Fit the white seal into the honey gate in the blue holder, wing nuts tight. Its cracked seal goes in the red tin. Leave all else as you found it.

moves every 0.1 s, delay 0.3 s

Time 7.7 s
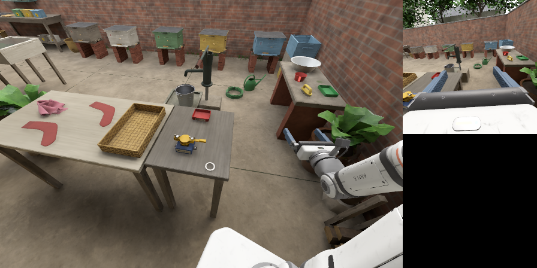C546 R597607356502508600600501498110e569520263

hold
B501500504
B505500515
B510500532
R499501502 B514501550
B518501567
B522502581
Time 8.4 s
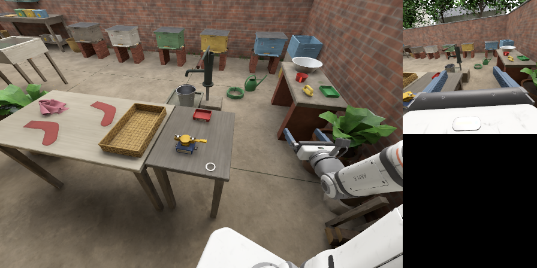C546 R597607356502508600600501498110e569520263

R499500501 B524503592
B525504600
B526505602
B526507597
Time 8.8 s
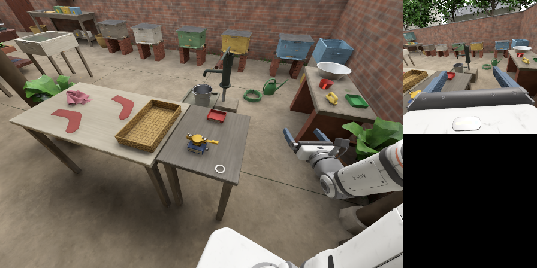C546 R597607356502508600600501498110e569520262

B523506585
B517505572
B514510549
R499501502 B508512525
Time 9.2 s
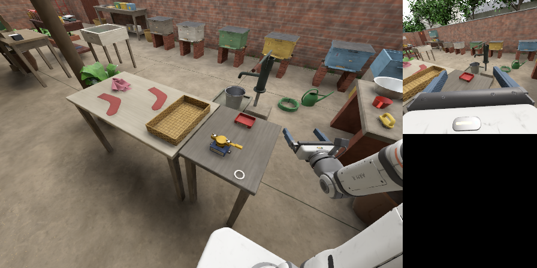C546 R597607356502508600600501498110e569520260

R501500500 B502511511
R503498494
hold
R500501502
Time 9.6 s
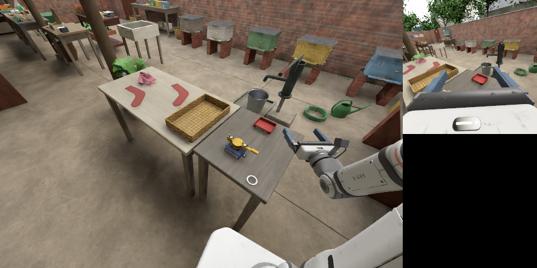C546 R597607356502508600600501498110e568520263

hold
hold
hold
hold
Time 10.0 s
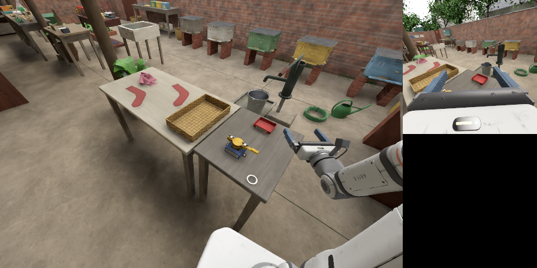C546 R597607356502508600600501498110e569520263

hold
hold
R492495508501495496500 B500500500
R483491516502489491500
R477489518503486489500
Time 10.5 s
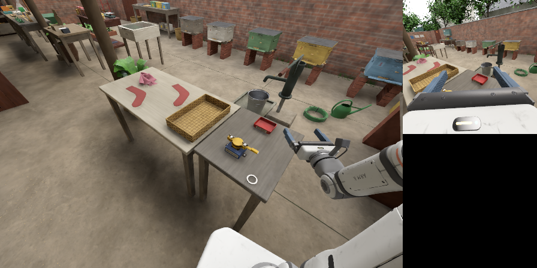C546 R597607356502508600600501498110e569520263

R478489519503485488500
R478490518504485488500
R476490515504485488500
R476491514504486488500
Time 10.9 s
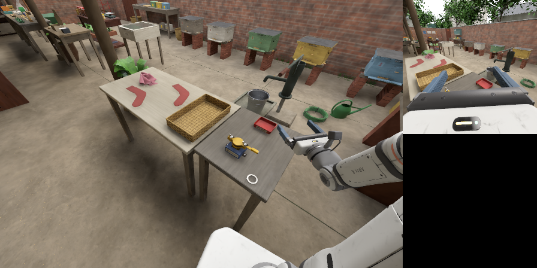C546 R589603363484505599598485516110e569521265

R477491513504486488500
R476492511504486488500
R477493510505486488500
R477494509505486488500
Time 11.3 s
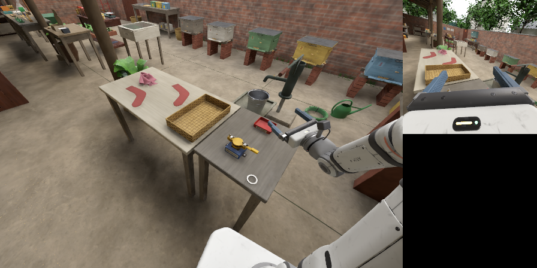C546 R579599370464504593588467535110e569522268

R478495508505486488500
R478495507505486489500
R478496506505486489500
R479497505505486488500
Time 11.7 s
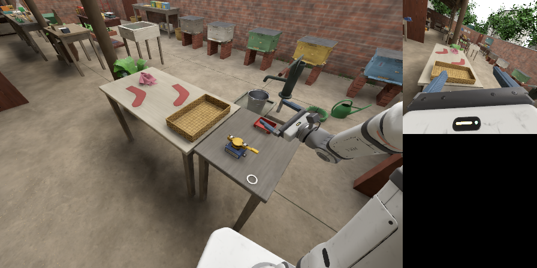C546 R570596373449505586574452547110e569523271

R479498503505486488500
R480498502505486488500
R482499502506486488500
R482500502506486488500
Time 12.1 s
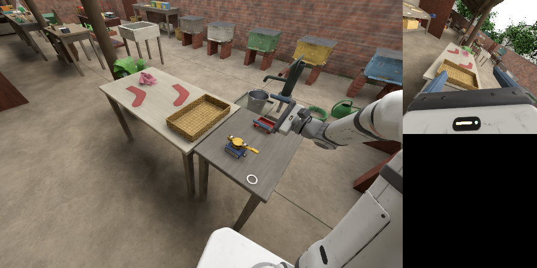C546 R560595376431511572550435557110e568524275

R483500502505486488500
R484501501505486488500
R485501500506486489500
R486502499506486489500
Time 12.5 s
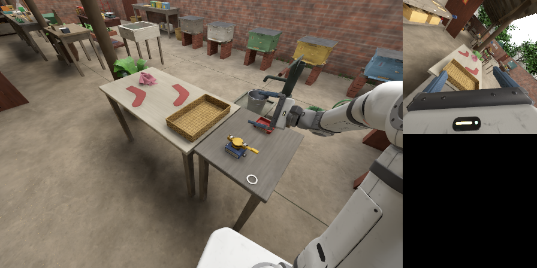C546 R553595377422518559528424559110e568525277

R487503499506487488500
R489503499506487488500
R490503500506486489460
R490503500506486489460
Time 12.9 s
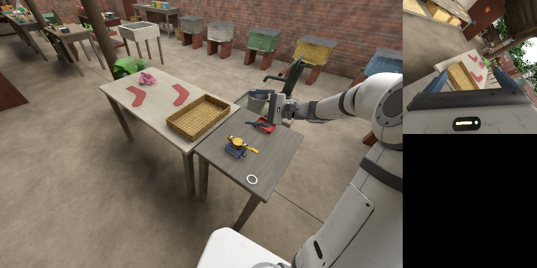C546 R546596377414529542499416555110e567526281

R491504500506486488460
R493504499506486488460
R495504500506487488465
R495504500507487489500
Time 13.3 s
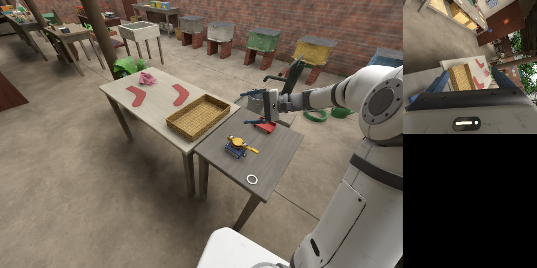C546 R542597377413539529477414545098e566527283

R496504500506486489500
R498503501506486488500
R499504502506487488500
R499503502506487488500
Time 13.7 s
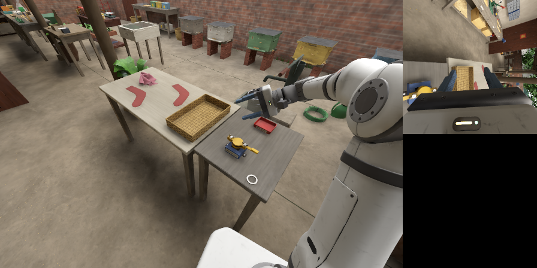C546 R540599377417554514451417528058e564529287

R500503502506486488500
R501502504506486488500
R503502505506487488500
R503501505506487488500
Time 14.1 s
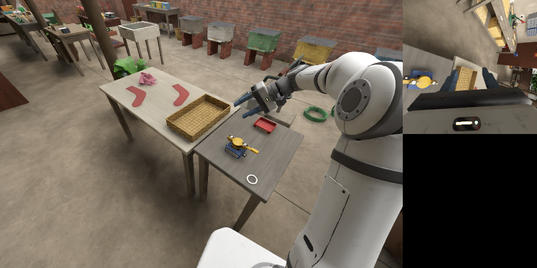C546 R539600378426567504433426509058e562530290

R504501505506487488500
R505500506506487487500
R506499507505487487500
R506497508505487487500
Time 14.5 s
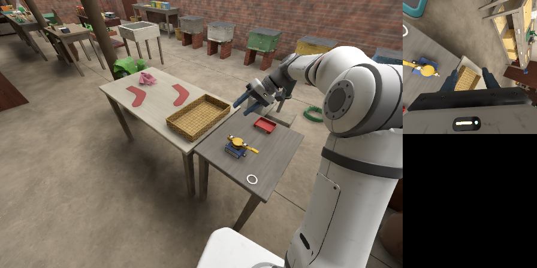C546 R540601380437578497423437491058e560531293

R507497510506487487500
R508495510506487487500
R507494510505488487500
R508493511505488487500
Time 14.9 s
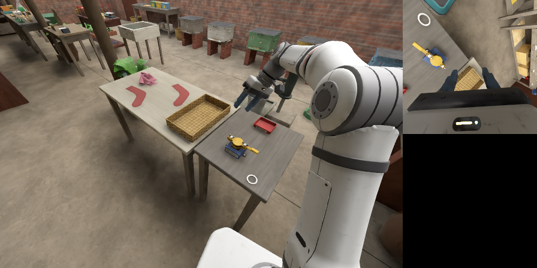C546 R543601383454589493416455470058e558533295

R508492512505488486500
R509490513505488486500
R508488514505488486500
R508486514505489486500
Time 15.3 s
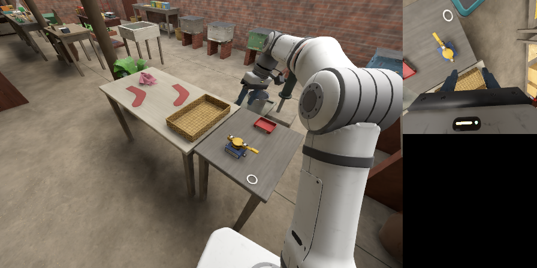C546 R547598388477597494417477449058e554535299

R507486513505490487500
R504491507503494492500
R501497502501498497500
hold
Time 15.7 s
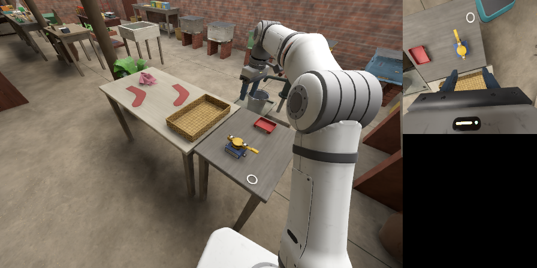C546 R550592394497600499424497435058e551537302

R500500500
hold
R500502500
R500507500e500507500
R500512500e500513500
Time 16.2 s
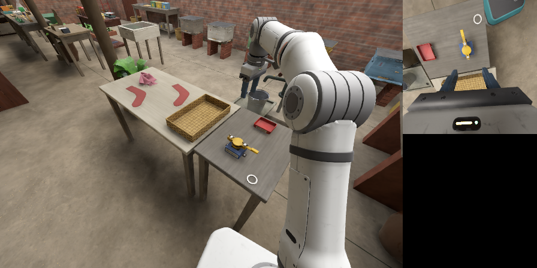C546 R551591395500600500425500433058e550537302

R500516500e500518500
R500520500e500519499
R500524499e500520499
R500525500e500520499
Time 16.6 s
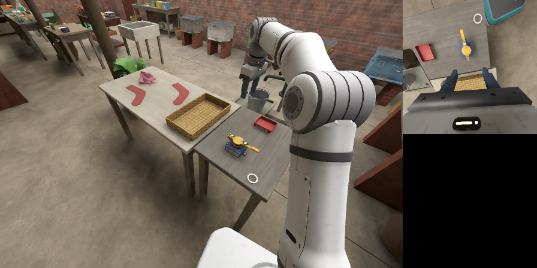C546 R551592395500600500425500434058e550537302

R500522500e500520500
R500520500e500520500
R500518499e500520500
R500519499e500520500
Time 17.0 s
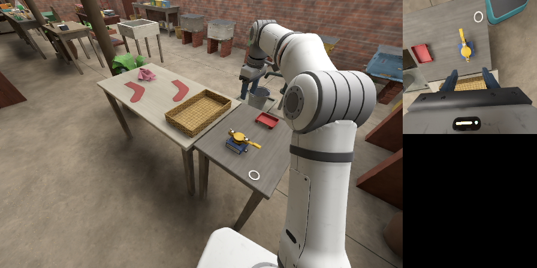C546 R551593395500600500425500434058e550537302

R500519500e500520500
R500520500e500520500
R500520500e500520500
R500519500e500520500
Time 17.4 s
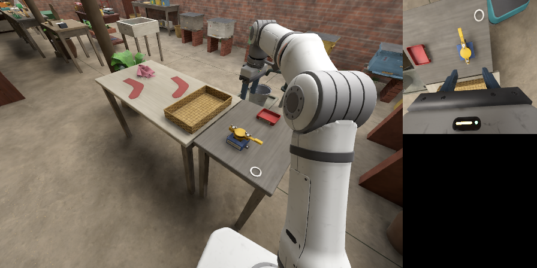C546 R551593395500600500425500434058e550537302

R500518500e500520500
R500520500e500520500
R500520500e500520500
R500519500e500520500
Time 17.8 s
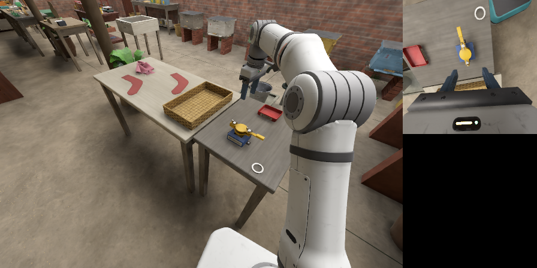C546 R551593395500600500425500434058e550536302

R500519499e500520499
R500520499e500521499
R500521500e500521500
R500520500e500521500
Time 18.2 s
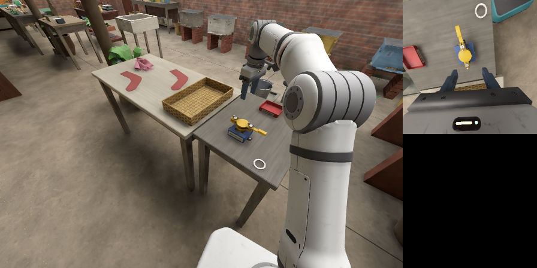C546 R551593395500600500425500434058e550537302

R500521500e500521500
R499521500e500521500
R499520500e500520500
R500518500e500520500
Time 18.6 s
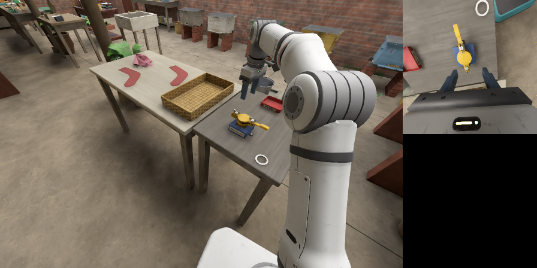C546 R551593395500600500425500434058e550536302

R500516500e500520500
R500512500e500519500
R500507500e500512500
Re500504500
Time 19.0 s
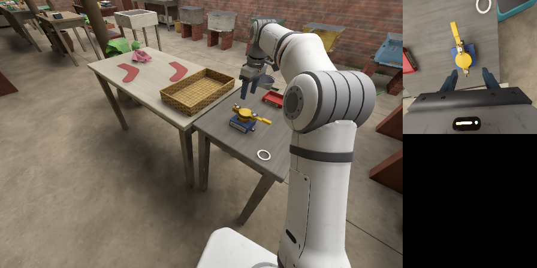C546 R551592395500600500425500434058e550537302

hold
R500501499
hold
hold
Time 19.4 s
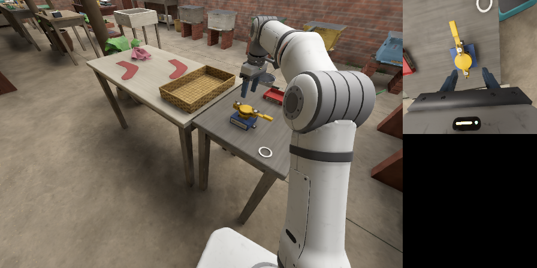C546 R551591395500600500425500434058e550538302

R496508504500503500460
R492517509500507500460
R489526513500511500460
R488530513500512500460
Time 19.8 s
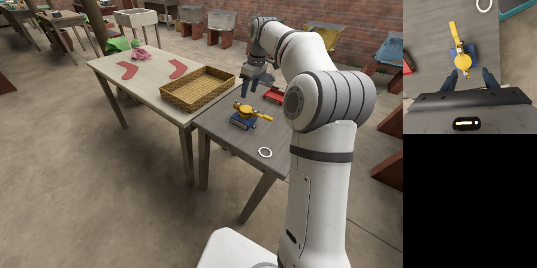C546 R551592395500600500425500434058e550537302

R489529511500511500460
R492524508501509500466
R496517504501505500500
R499512501
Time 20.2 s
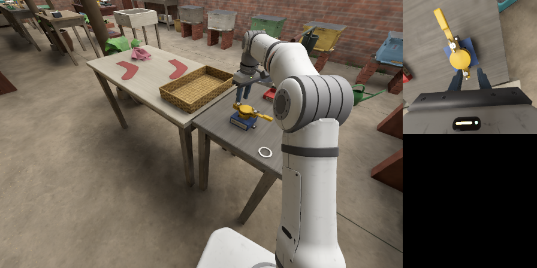C546 R545604401500600499415500448025e548542308

R500509500
R500506500
R500503500
hold
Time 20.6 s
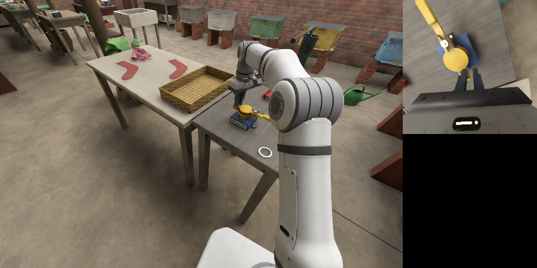C546 R544610402500600500412500452005e547543309

hold
hold
R506499500
R513499500
R518500506
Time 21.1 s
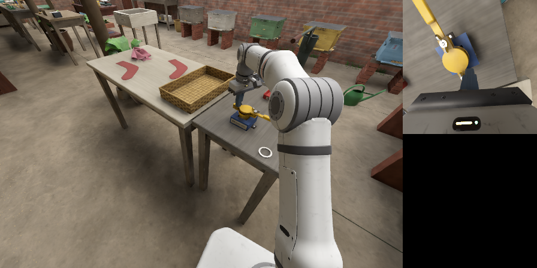C546 R544611402500600500412500452000e547543309

R517500513
R513500520
R503500522
R490500520
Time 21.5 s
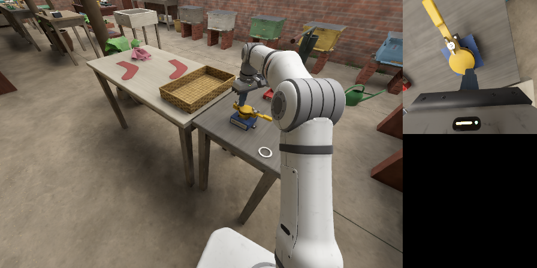C546 R550611403500600500413500452000e549544310

R482500515
R478500506
R478500496
R481499486500499500500
